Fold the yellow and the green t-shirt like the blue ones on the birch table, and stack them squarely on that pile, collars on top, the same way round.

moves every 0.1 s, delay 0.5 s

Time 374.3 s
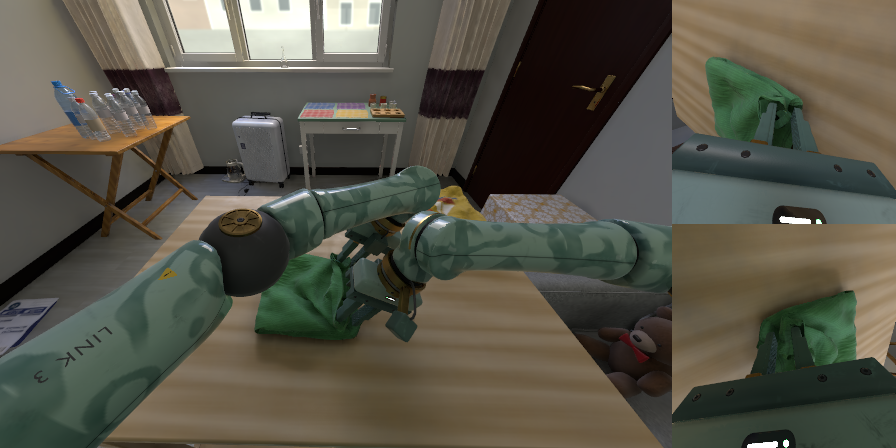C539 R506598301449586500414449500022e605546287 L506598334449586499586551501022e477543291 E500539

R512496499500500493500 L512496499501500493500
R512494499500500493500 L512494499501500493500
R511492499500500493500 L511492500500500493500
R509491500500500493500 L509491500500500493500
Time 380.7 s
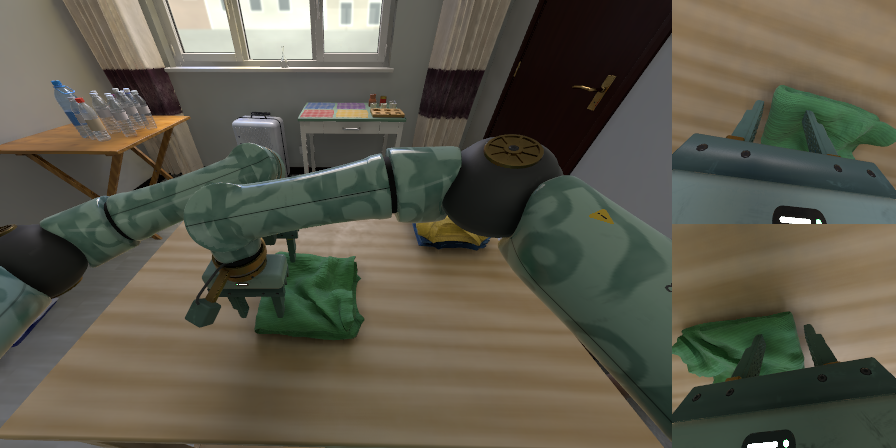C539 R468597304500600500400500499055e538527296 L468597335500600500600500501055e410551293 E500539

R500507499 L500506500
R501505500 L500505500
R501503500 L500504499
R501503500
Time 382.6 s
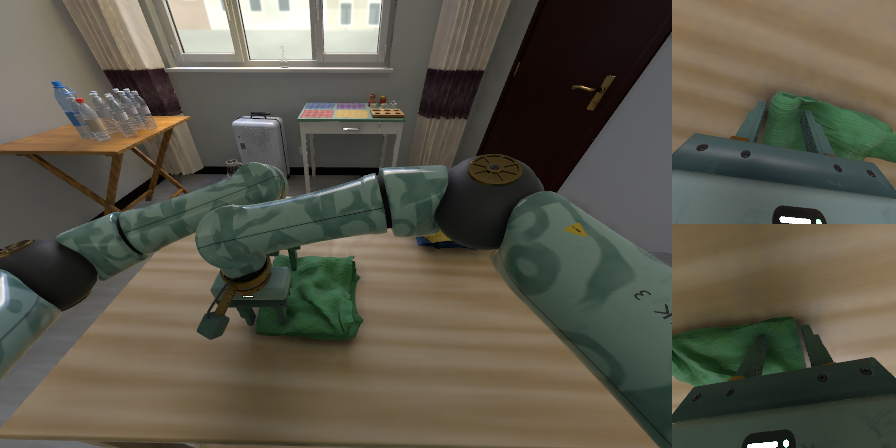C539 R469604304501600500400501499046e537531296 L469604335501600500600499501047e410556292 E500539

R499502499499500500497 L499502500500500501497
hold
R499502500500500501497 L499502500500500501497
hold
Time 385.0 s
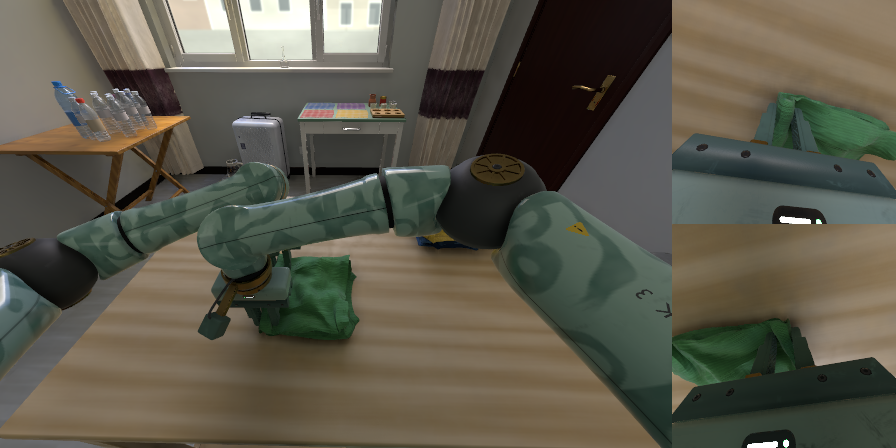C539 R469604304500600500400500499020e538531296 L469603335500600500600500501021e411555293 E500539

R500502500500500500497 L499502500500500500497
hold
R499502500500500500497 L498503500500500501497
hold
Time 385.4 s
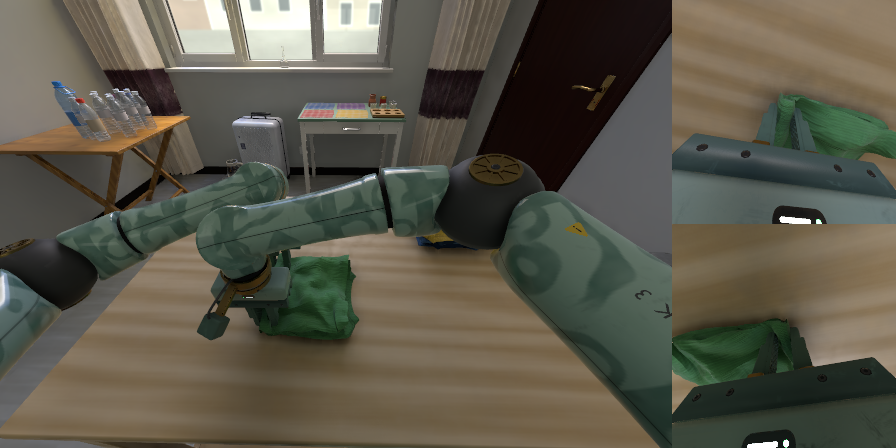C539 R469604304500600500400500499017e538531296 L469603335500600500600500501018e411555293 E500539

R499502500500500501497 L499502500499500501497
hold
R500502500500500500497 L499503500500500500497
hold
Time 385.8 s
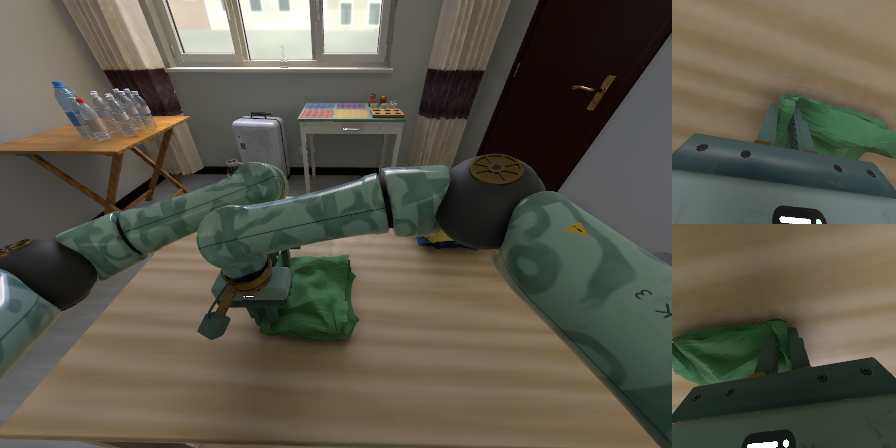C539 R469604304500600500400500499014e538531296 L469603335501600500600499501017e410555293 E500539

hold
hold
R500502499500500500497
hold
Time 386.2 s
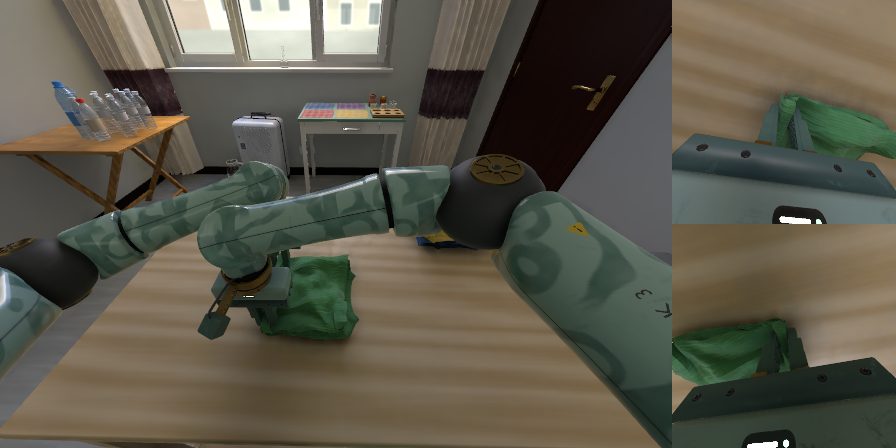C539 R469604304500600500400500500011e538531296 L468603335500600500600500501016e411555293 E500539

hold
hold
hold
hold
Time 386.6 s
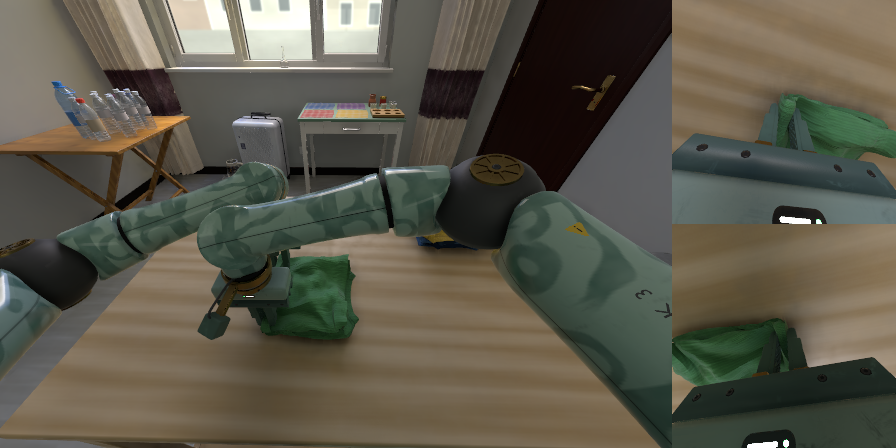C539 R469604304500600500400500500010e538531296 L469603335500600500600500501016e411555293 E500539

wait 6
R500497500499500500497 L499497500500500500495
R501492500 L500492500
R502488500500500499500 L501488499500500500496
R503485499 L503486499
R504484499500500499497 L504484499500500499496
R505483499500500498500 L505482500
R506482499 L506481499500500498500
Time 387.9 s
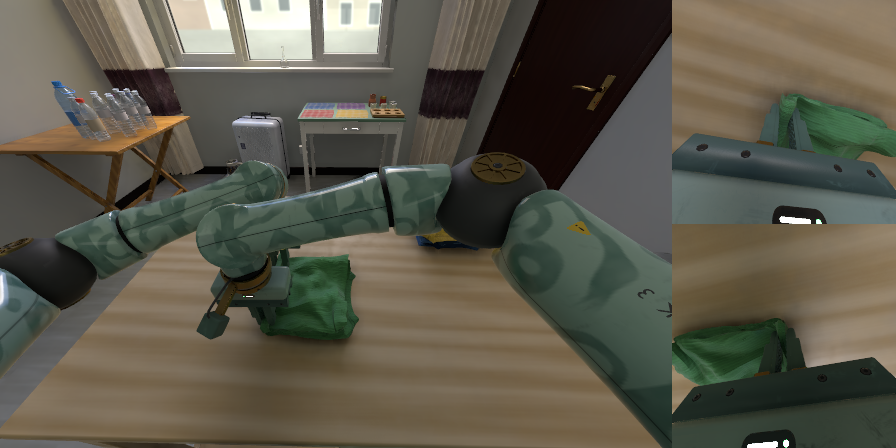C539 R469603304500600500400500500008e538530296 L469602335501600500600499501013e411555292 E500539

R507481499500499498500 L507480499500500498500
R509480500500500498500 L509480499500500498497
R510479500500500497500 L511479500500500498497
R512478499 L512479500500500497497
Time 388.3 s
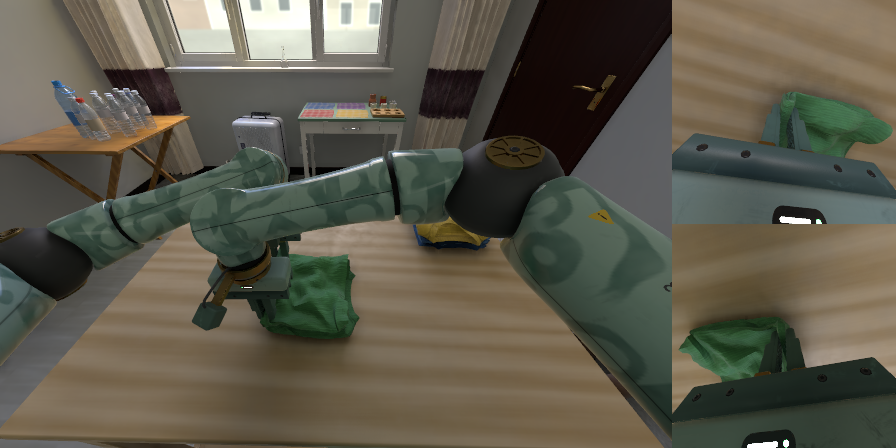C539 R471596304502600500400502500008e539525295 L470596335502600500600498501011e411550293 E500539

R513478499500500497500 L513478499500500497497
R514478499499500497500 L514478499500500497497
R514478500499500497500 L514478499500500497500
R514478499500500497500 L515478499500500497500
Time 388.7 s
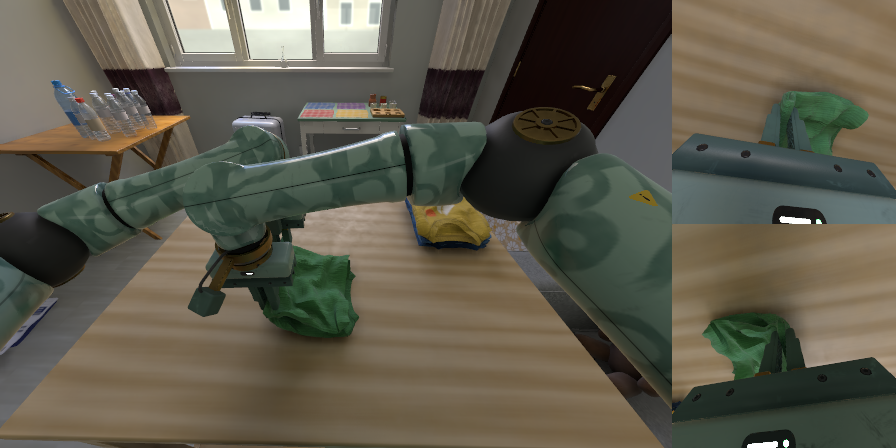C539 R474588304505600500400505499008e541519295 L474588335504600500600496501011e413545294 E500539

R515479499500500496500 L515478499500500497497
R516479500500500496500 L515478500500500497500
R517479500500499496500 L516479500500499496500
R517480499500499496500 L516479500500499496500
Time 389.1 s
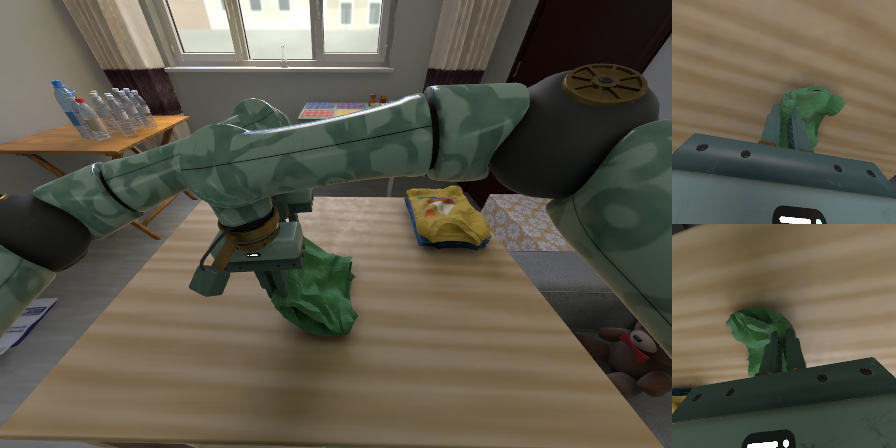C539 R479579304508600500400508499008e544514294 L478580335508600500600492501011e415541296 E500539

R517481499500499496500 L516480499500499496500
R516481500500499497500 L515481499500499497500
R516481500500499497500 L514482499500499497500
R514482499500498497500 L513482499501498497500
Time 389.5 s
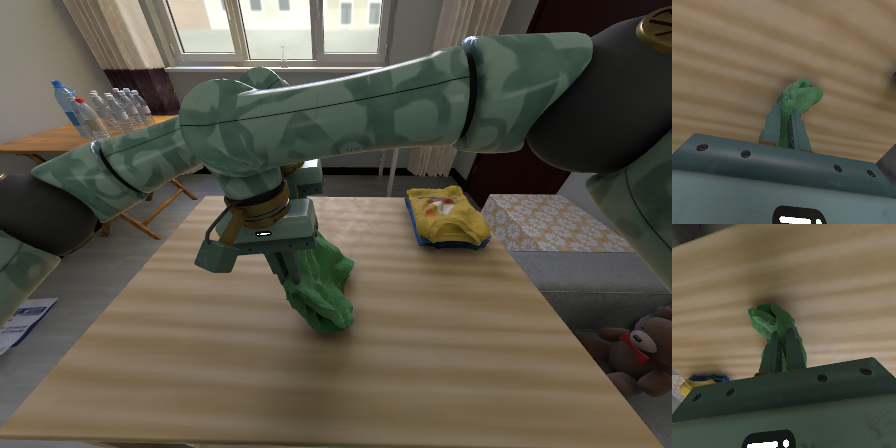C539 R485571304512599500401512499008e548507292 L485571335512599500599488501011e419536297 E500539

R513483499500497497500 L510483499501497497500
R512484499500496497500 L508484499500496497500
R512485500500494497500 L506485499500495497500
R512486500500493497500 L504486499500493497500
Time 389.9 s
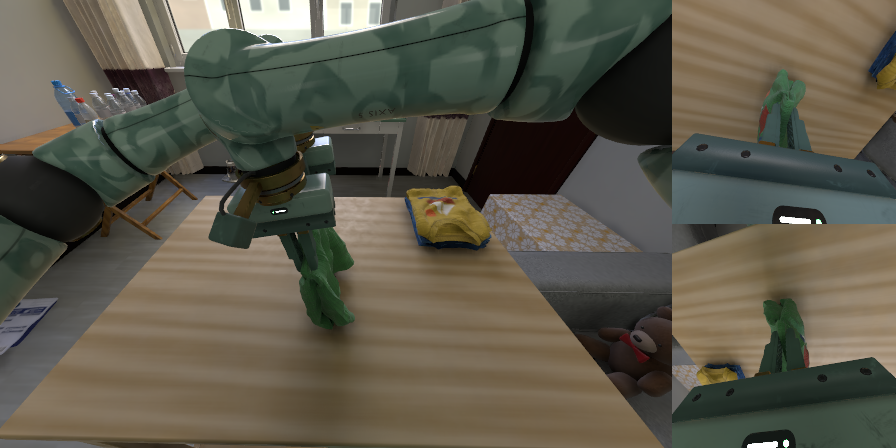C539 R492563304517599500401517498008e552501289 L491563335517599500598483503011e424531297 E500539

R511488500500492497500 L503486499500492498500
R510489500501492498500 L501488499500492498500
R509490500501493498500 L501490499501493498500
R505493500500496499500 L501494499
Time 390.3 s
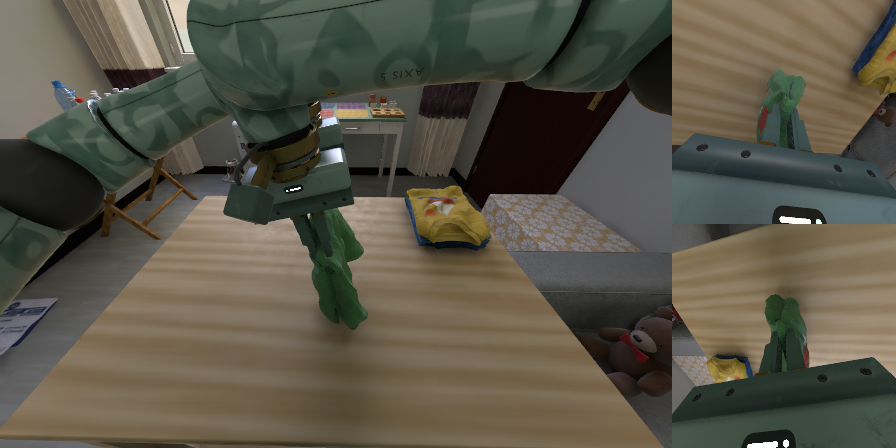C539 R498556304521598502402521493008e555497287 L495556335521598501597479508011e427527297 E500539

hold
hold
hold
hold
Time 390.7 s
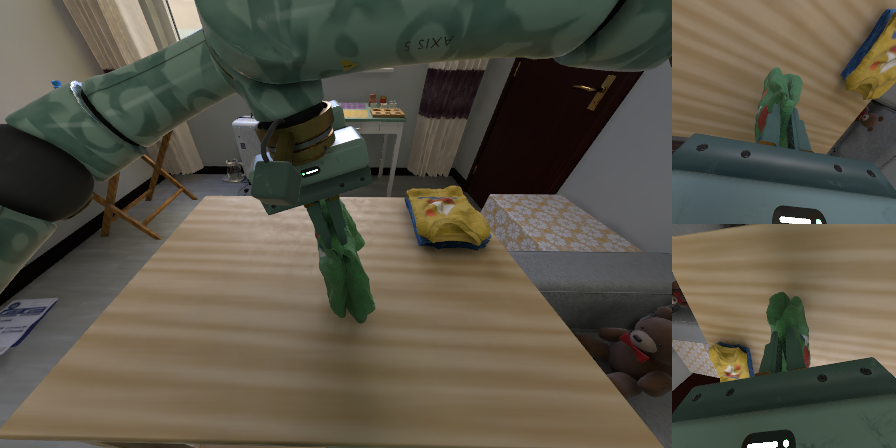C539 R503551304524597505405524481008e559494285 L496550335524597504595476519011e426523296 E500539

L500499499500499500500
R500500499
hold
hold
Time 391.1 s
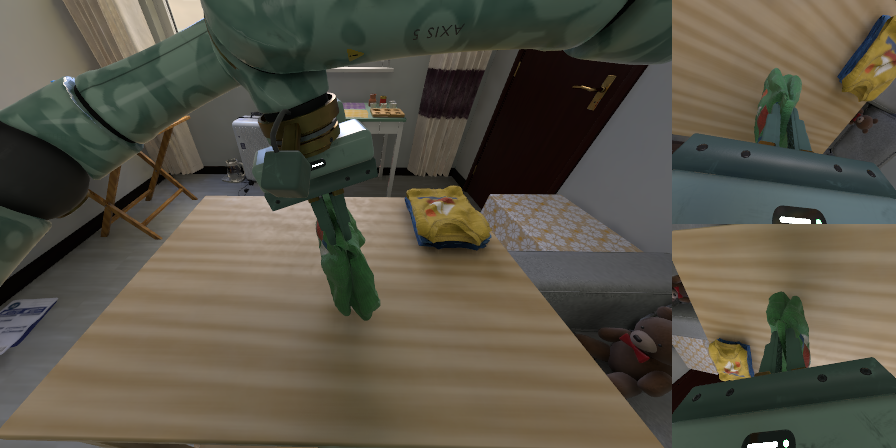C539 R503550304524597505405524480008e559493285 L496550335524597505595475520011e426523296 E500539

hold
hold
hold
hold
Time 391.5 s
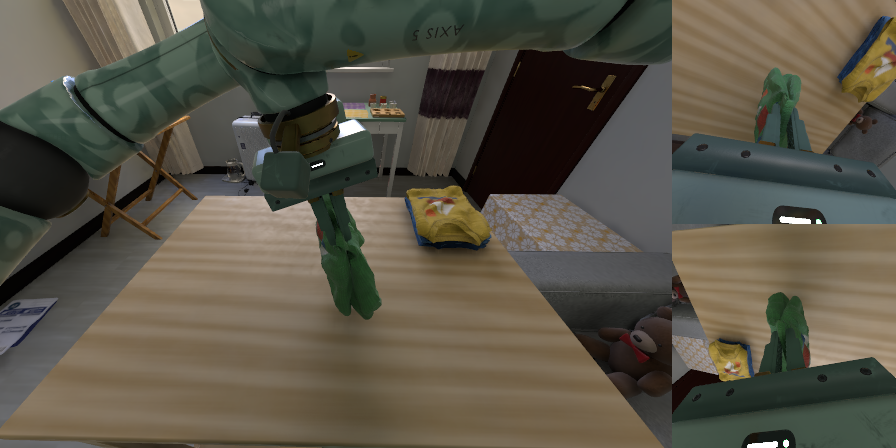C539 R503550304524597505405524480008e559494285 L496550335524597505595475521011e426523296 E500539

hold
hold
hold
hold
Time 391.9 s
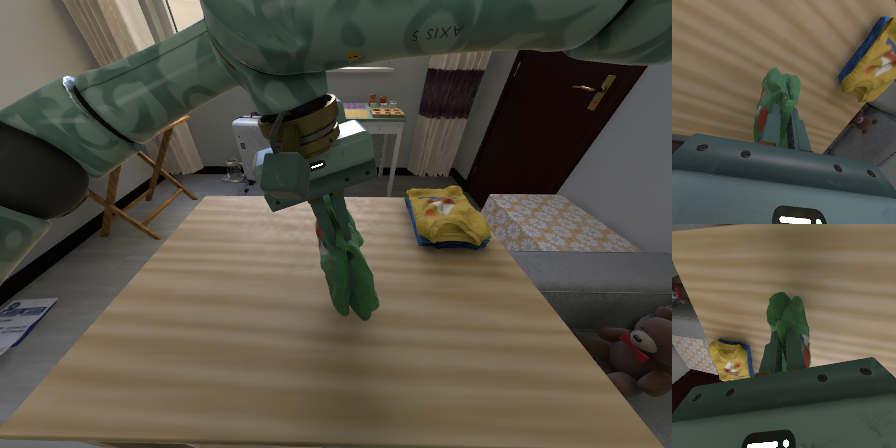C539 R503550304524597505405524480008e559494285 L496550335524597505595475521011e426523296 E500539

hold
hold
hold
hold
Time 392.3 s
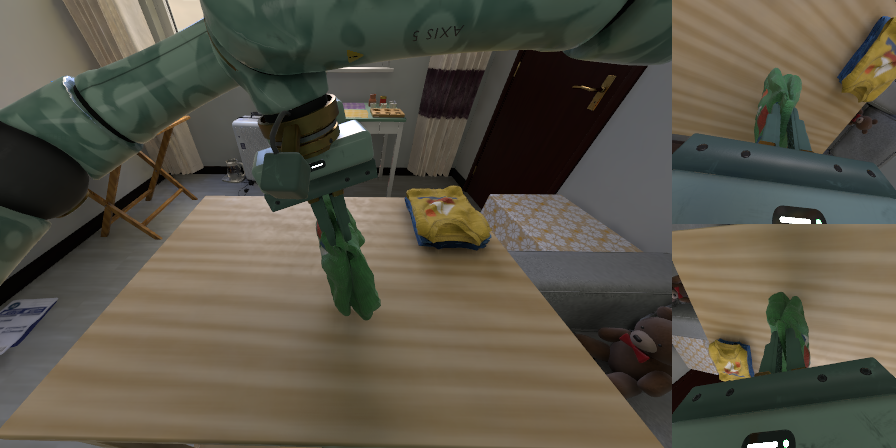C539 R503550304524597505405524480008e559494285 L496550335524597505595475521011e426523296 E500539

hold
hold
R503498499500497499500 L500499499500498500500
R505498500501495499500 L499498499500495499500
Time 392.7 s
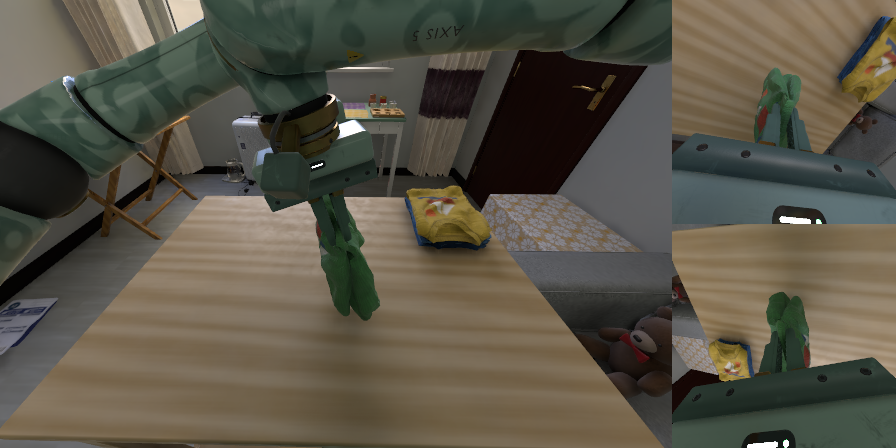C539 R503550304524597505405524480008e559494285 L496550335524597505595475521011e426523296 E500539

R507497500501493499500e507502502 L499497498500493499500
R508497500500492499500e508504503 L500496497500493498500
R509497500500491498500 L501496497501492498500
R509497501501491498500 L500496498501490498500
R510495502501490498500 L499495497501489498497
R511495501501489498500 L500495496501489498500
